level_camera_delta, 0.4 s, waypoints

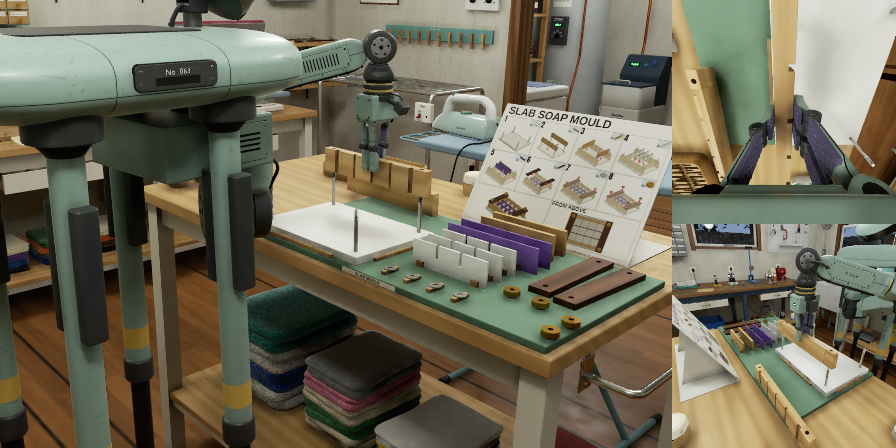R 92 352 1549, 0 100 -1, -74 -1 -67, 19. Base. Camera 1354, 0 31 95, 100 -1 0

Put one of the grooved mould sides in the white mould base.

R500512500500500500490 B500500500
